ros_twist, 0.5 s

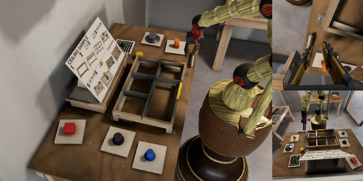R 337 -269 956, 10 -25 -96, 94 35 0, 30. Base. Camera 281 985 1978, 21 -63 -75, -96 -29 -2

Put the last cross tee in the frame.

twist: {linear: {x: -0.036, y: -0.098, z: -0.062}, angular: {x: 0.01, y: -0.01, z: -0.51}}
gripper: {position: 0.030}
cmd_vel: {linear: {x: 0.000, y: 0.000}, angular: {z: 0.000}}
